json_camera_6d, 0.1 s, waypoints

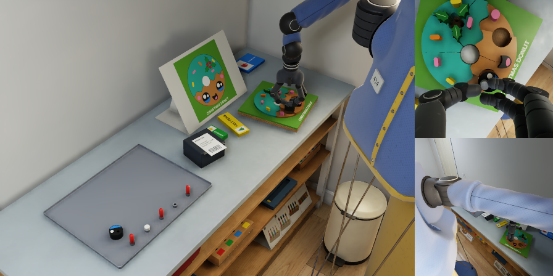R 337 -144 2104, 3 77 64, 99 8 -15, 3, tips 0 -16 160, 15 16 161, -15 3 157. Camera 1276, 1 -78 -63
{"arm": {"position": [0.337, -0.144, 2.104], "rotation": [0.169, -0.637, 0.753, 0.985, 0.083, -0.151], "gripper": 0.003, "thumb": [0.000, -0.016, 0.160], "index": [0.015, 0.016, 0.161], "middle": [-0.015, 0.003, 0.157]}}

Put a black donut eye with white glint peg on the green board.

{"arm": {"position": [0.339, -0.142, 2.105], "rotation": [0.178, -0.639, 0.748, 0.984, 0.121, -0.131], "gripper": 0.000, "thumb": [0.000, -0.009, 0.155], "index": [0.015, 0.005, 0.155], "middle": [-0.015, 0.004, 0.157]}}
